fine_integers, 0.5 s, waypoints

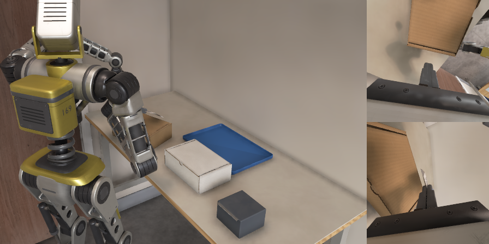R 406 -100 157, 90 -22 -39, 37 -9 92, 0. L 477 71 140, 0 0 -100, -97 23 0, 0. Base. Camera -903 -826 865, 82 33 -46, 38 -92 1
40590,-10025,15656,16286,12791,8510,0,47707,7052,14038,19443,-24661,9,0,0,0,0

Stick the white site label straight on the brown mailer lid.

38780,-5797,11527,16148,12792,8632,0,47714,7034,14052,19440,-24660,11,0,27,-1,0
